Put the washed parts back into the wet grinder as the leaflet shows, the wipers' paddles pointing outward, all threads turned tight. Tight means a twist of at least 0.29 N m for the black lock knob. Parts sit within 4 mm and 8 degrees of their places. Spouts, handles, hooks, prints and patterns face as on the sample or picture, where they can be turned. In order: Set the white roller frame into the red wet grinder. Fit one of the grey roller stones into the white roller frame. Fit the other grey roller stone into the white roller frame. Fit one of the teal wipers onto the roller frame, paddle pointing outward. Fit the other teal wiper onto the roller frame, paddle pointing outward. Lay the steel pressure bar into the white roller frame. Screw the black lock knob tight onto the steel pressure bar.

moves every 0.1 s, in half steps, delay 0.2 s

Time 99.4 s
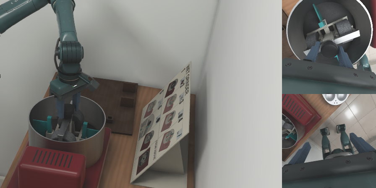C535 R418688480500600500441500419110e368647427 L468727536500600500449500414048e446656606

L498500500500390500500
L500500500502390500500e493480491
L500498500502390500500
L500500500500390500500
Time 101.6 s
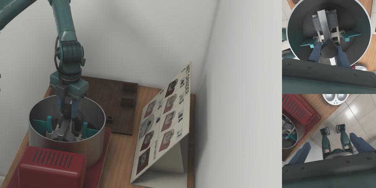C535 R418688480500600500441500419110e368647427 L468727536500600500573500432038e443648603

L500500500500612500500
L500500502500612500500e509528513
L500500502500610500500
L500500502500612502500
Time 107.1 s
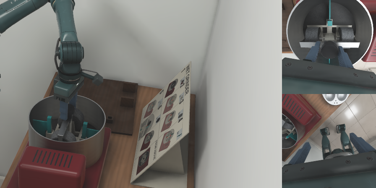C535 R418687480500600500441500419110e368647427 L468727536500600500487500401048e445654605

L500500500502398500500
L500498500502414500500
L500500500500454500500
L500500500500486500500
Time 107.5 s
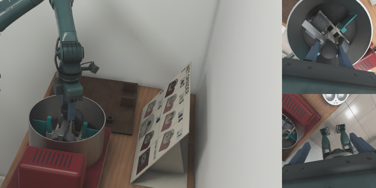C535 R418688480500600500441500419110e368647427 L468727536500600500556500417048e444649603

hold
L500500500500500500483
hold
L500500500
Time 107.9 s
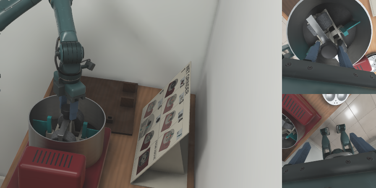C535 R418688480500600500441500419110e368647427 L468727536500600500561500421047e444649603

hold
hold
hold
L500500500500546500491e507516509
L500500500500592500500
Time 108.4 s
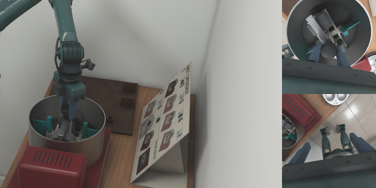C535 R418688480500600500441500419110e368647427 L468727536500600500561500421039e444649603

L500500502500608500500
L500500502500606500500
L500500502500606500500
L500500502500608500500e507524511
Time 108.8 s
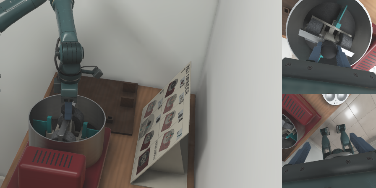C535 R418688480500600500441500419110e368647427 L469727536500600500492500400038e446653605

L500500502500606502500
L500500504500608502500
L500500504500606502500
L500500504500608502500
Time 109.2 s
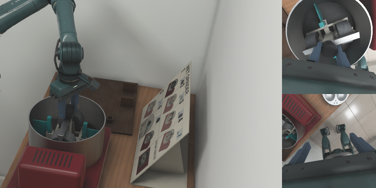C535 R418688480500600500441500419110e368647427 L468727536500600500422501437038e447657606

L500500504500608502500e505522509
L502500504500608502500
L502500504500608502500
L502500504500604502500
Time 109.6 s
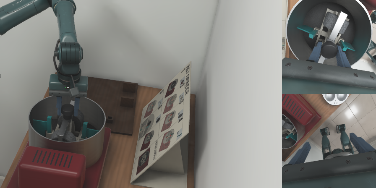C535 R418688480500600500441500419110e368647427 L468727535501600500401501514038e448661607

L502500504500586502500
L504500504500566502500
L504500504502548502500
L504500504502540500500
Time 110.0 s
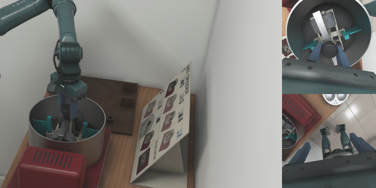C535 R418687480500600500441500419110e368647427 L468727536501600499430501571038e448662608

L504500504502536500500
L504500504502536500500e502506502
L504500504502536500500
L504500504502538500500
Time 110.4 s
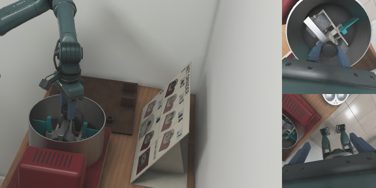C535 R418688480500600500441500419110e368647427 L468727536500600499453501588038e448663608

L504500504502538500500
L504500504502536500500
L500500500500496500500
hold
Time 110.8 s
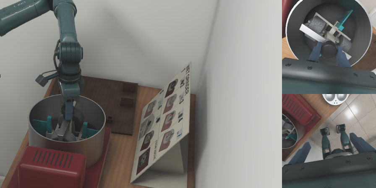C535 R418688480500600500441500419110e368647427 L468727536500600499477501597038e448664608

hold
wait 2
L500500502500502500500
L500500500500508500500
hold
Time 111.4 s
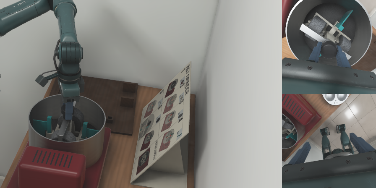C535 R418688480500600500441500419110e368647427 L468727536500600499471501596038e448663608

hold
hold
L500500500500504500513
hold
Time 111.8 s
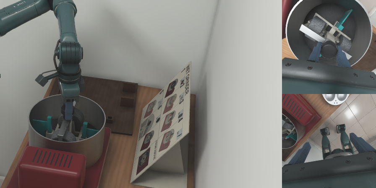C535 R418688480500600500441500419110e368647427 L468727536500600499473501596038e448663608

hold
hold
L500494500500500500528
L500480502502500500500
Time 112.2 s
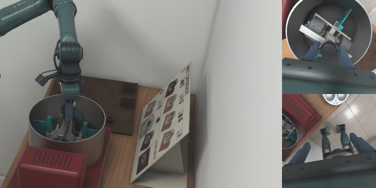C535 R418688480500600500441500419110e368647427 L468727536500600499475501597051e448663608

L500462500
L496442500
L490430499
L478430497
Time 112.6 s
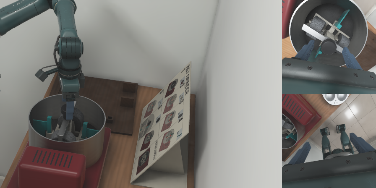C535 R418688480500600500441500419110e368647427 L468719536500600500474500597079e447661608

L474444499e492488501
L476462499
L484480498
L492492499
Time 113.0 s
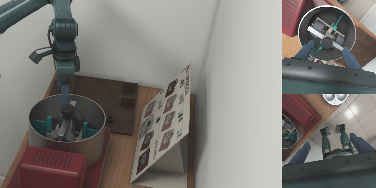C535 R418688480500600500441500419110e368647427 L463707536500600500474500597079e445658609

hold
hold
hold
hold
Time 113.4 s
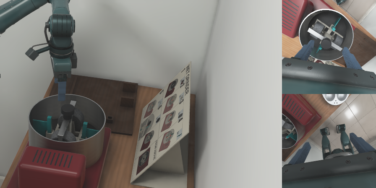C535 R418688480500600500441500419110e368647427 L462706536500600500475500597079e445657609

hold
hold
hold
hold
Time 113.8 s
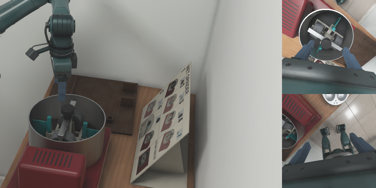C535 R418688480500600500441500419110e368647427 L462706536500600500475500597079e445657609

hold
hold
hold
hold
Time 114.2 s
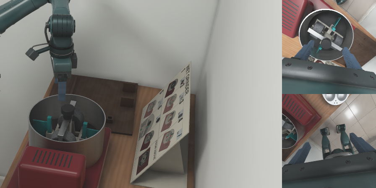C535 R418688480500600500441500419110e368647427 L462706536500600500474500597079e445657609

done
